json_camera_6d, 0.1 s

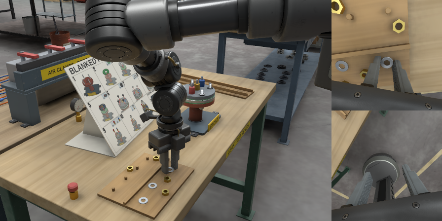R 553 -297 1158, 0 90 43, 94 -15 32, 57. L 11 158 890, 0 90 43, 78 -27 57, 24. Base. Camera 541, 0 -91 -42
{"right": {"position": [0.553, -0.297, 1.158], "rotation": [-0.349, -0.400, 0.848, 0.937, -0.148, 0.316], "gripper": 0.057}, "left": {"position": [0.011, 0.158, 0.890], "rotation": [-0.631, -0.330, 0.702, 0.775, -0.272, 0.570], "gripper": 0.024}, "base": [0.000, 0.000, 0.000]}

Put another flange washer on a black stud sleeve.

{"right": {"position": [0.553, -0.297, 1.157], "rotation": [-0.348, -0.400, 0.848, 0.937, -0.148, 0.315], "gripper": 0.057}, "left": {"position": [0.011, 0.158, 0.890], "rotation": [-0.631, -0.330, 0.702, 0.775, -0.273, 0.569], "gripper": 0.018}, "base": [0.000, 0.000, 0.000]}
